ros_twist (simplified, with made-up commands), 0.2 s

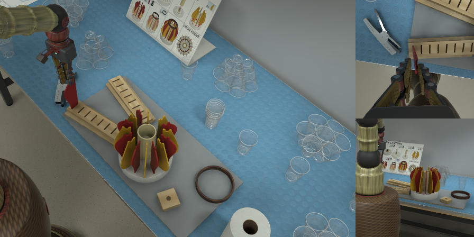R 411 349 1047, 0 -1 -100, 51 -86 1, 14. Base. Camera 293 -598 2096, 32 49 -81, 90 -44 9

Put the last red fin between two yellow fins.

twist: {linear: {x: -0.013, y: 0.019, z: -0.027}, angular: {x: 0.00, y: 0.00, z: 0.00}}
gripper: {position: 0.014}
cmd_vel: {linear: {x: 0.000, y: 0.000}, angular: {z: 0.00}}
